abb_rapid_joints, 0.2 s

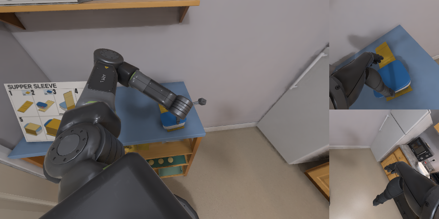R joints 50 81 -5 126 -93 100 -143, 341 -370 1179, 0 0 -100, 100 0 0, 96, tips 15 -12 123, 21 106 124, 4 106 125, -13 107 122, -28 104 102. L joints 101 62 -121 131 -136 100 -43, 387 346 936, 13 9 -99, -46 -88 -14, 96, tips 14 13 122, 21 -109 123, 3 -106 125, -13 -107 121, -28 -99 105. Torso joints 320. Base. Head 47 45. Camera 57 59 1413, 47 52 -72, 73 -68 -2
T_ROB_R: MoveAbsJ [49.8,81.3,-5.1,125.8,-93.1,100.2,-143.2], vmax, fine, tool0;
T_ROB_R: g_MoveTo 96.0;
T_ROB_R: Set_thumb [15.0,-12.0,123.1];
T_ROB_R: Set_index [21.1,105.7,124.2];
T_ROB_R: Set_middle [3.9,106.2,125.3];
T_ROB_R: Set_ring [-12.5,106.7,121.6];
T_ROB_R: Set_little [-28.2,104.4,102.2];
T_ROB_L: MoveAbsJ [101.3,61.6,-121.2,130.8,-135.9,99.7,-43.1], vmax, fine, tool0;
T_ROB_L: g_MoveTo 96.0;
T_ROB_L: Set_thumb [14.4,13.4,121.7];
T_ROB_L: Set_index [21.1,-109.0,122.9];
T_ROB_L: Set_middle [3.4,-105.7,125.3];
T_ROB_L: Set_ring [-12.6,-107.0,121.0];
T_ROB_L: Set_little [-27.7,-99.4,104.8];
Set_torso [320.1];
Set_base [0.0,0.0,0.0];
Set_head [47.0,44.9];

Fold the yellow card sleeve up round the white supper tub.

T_ROB_R: MoveAbsJ [49.9,81.3,-5.2,125.7,-93.2,100.2,-143.2], vmax, fine, tool0;
T_ROB_R: Set_thumb [14.9,-11.9,123.1];
T_ROB_L: MoveAbsJ [104.5,64.9,-118.9,126.7,-128.2,95.9,-52.4], vmax, fine, tool0;
T_ROB_L: Set_thumb [14.9,25.3,116.0];
T_ROB_L: Set_index [21.1,-118.8,117.1];
T_ROB_L: Set_middle [3.4,-118.2,118.1];
T_ROB_L: Set_ring [-12.6,-116.4,115.8];
T_ROB_L: Set_little [-27.8,-113.9,95.0];
Set_base [-0.1,0.1,0.0];
Set_head [46.8,44.9];
